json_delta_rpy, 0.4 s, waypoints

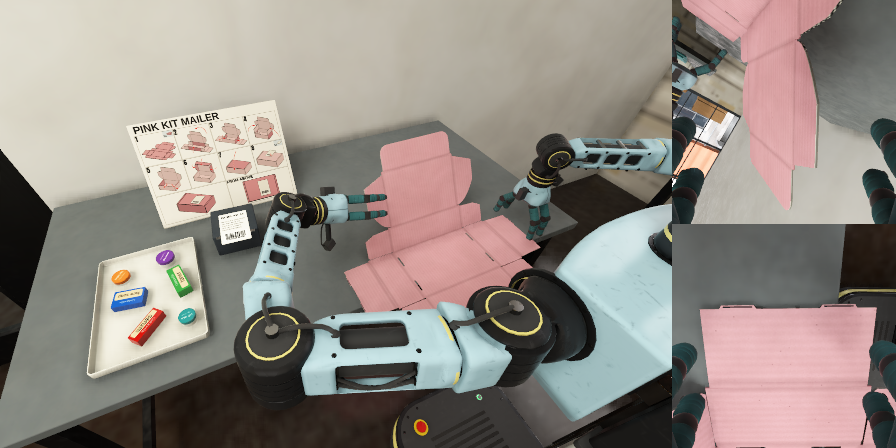R 391 -236 60, 0 0 -100, -100 -2 0, 106, tips 19 -61 131, 19 61 132, -19 61 132, -19 -62 131. L 499 214 179, 24 -89 -39, 77 42 -48, 107, tips 18 61 132, 19 -62 131, -19 -62 131, -19 62 132. Base. Camera -23 498 701, 66 -27 -70, -38 -92 0

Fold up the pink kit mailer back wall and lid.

{"right": {"position": {"x": -0.5, "y": 1.2, "z": -1.0}, "rotation": {"roll": -0.1, "pitch": 0.1, "yaw": 0.0}, "grip": 0.96, "thumb": {"thumb_x": 0.0, "thumb_y": 0.2, "thumb_z": 0.3}, "index": {"index_x": 0.0, "index_y": 0.4, "index_z": -0.1}, "middle": {"middle_x": 0.0, "middle_y": 0.5, "middle_z": -0.1}, "ring": {"ring_x": 0.0, "ring_y": 0.4, "ring_z": -0.3}}, "left": {"position": {"x": -0.4, "y": 0.3, "z": -0.7}, "thumb": {"thumb_x": 0.5, "thumb_y": -0.6, "thumb_z": 0.1}, "index": {"index_x": 0.0, "index_y": -0.1, "index_z": 0.1}, "middle": {"middle_x": 0.0, "middle_y": -0.1, "middle_z": 0.1}, "ring": {"ring_x": 0.0, "ring_y": -0.9, "ring_z": -0.1}}, "base": {"forward": 0.0, "left": -0.1, "turn_left": 0.0}}
